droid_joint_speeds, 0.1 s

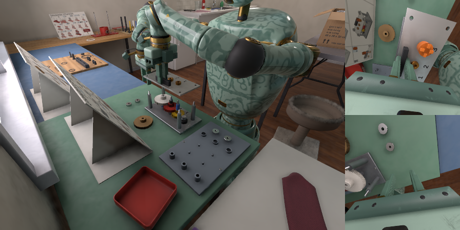R joints 137 50 -121 118 -102 90 -148, 477 -234 91, 1 0 -100, 5 -100 0, 39. L joints 117 7 -79 85 146 -130 -133, 504 -19 186, 0 0 -100, -99 -16 0, 12. Torso joints 184. Base. Camera 791 510 461, -43 -68 -59, -84 54 -1

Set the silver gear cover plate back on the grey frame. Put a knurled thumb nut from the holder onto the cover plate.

[0.00, 0.00, 0.00, 0.00, 0.00, 0.00, 0.00, 0.65, -0.03, 0.01, 0.00, 0.02, -0.03, 0.01, -0.01, 1.00, 0.000, 0.000, 0.000, 0.00]
